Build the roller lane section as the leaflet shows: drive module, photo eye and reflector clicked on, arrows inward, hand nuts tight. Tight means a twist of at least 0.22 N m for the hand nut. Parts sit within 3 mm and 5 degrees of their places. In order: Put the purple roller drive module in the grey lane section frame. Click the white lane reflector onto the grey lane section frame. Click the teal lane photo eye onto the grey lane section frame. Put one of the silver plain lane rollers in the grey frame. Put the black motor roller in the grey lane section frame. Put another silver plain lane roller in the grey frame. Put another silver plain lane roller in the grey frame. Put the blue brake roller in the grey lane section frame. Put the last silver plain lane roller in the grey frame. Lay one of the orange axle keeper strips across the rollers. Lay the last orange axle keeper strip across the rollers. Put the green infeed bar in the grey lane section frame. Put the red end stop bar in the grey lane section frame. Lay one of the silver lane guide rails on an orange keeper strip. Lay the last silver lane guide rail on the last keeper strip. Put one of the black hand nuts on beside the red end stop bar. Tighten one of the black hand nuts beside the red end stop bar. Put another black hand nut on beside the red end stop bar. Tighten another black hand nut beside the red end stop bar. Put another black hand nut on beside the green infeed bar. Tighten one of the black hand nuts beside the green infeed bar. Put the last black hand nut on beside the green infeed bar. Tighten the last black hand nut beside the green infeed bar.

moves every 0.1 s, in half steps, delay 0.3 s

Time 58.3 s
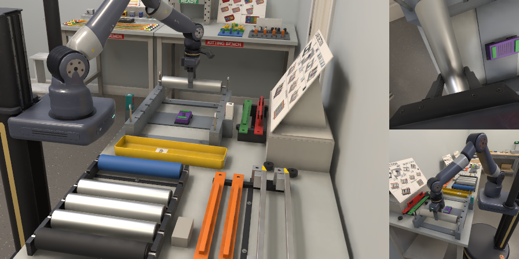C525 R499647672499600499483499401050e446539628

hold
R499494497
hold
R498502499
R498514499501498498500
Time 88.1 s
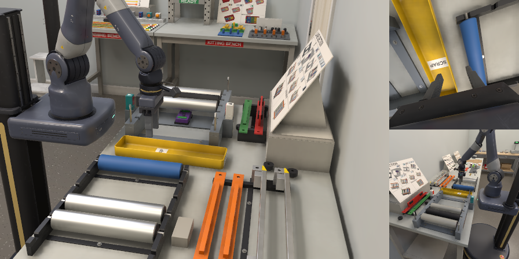C525 R468642539500600500483500401057e424517567

R475504393
R474504391
R474506391
R475508393499498502500
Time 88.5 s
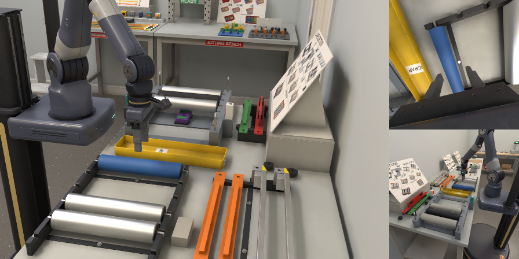C525 R463643516500600500483500401057e424520556

R476510396
R475514398
R475520407
R480528424
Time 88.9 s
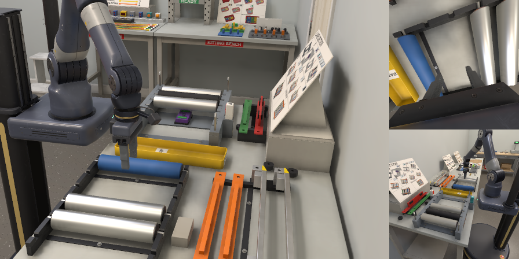C525 R457644493500600501483501401057e423526543

R488534450
R494528475
R496514489
hold
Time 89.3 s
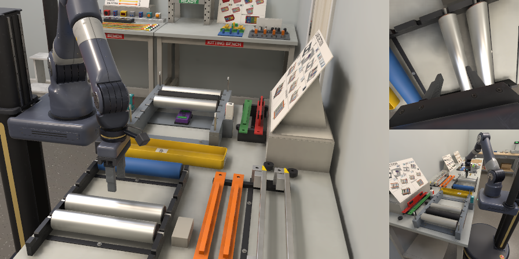C525 R452649473500600501484501401057e423534530

hold
hold
R501498503
hold
